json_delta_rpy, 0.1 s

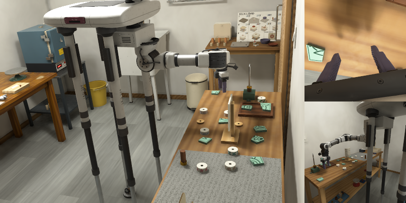R 511 395 83, 1 0 -100, 59 -81 1, 66. Base. Camera 1110 -1451 877, -47 78 -40, 87 48 -10

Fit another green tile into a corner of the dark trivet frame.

{"arm": {"position": {"x": -18.0, "y": 18.1, "z": -0.5}, "rotation": {"roll": 0.0, "pitch": 0.2, "yaw": -5.8}}}
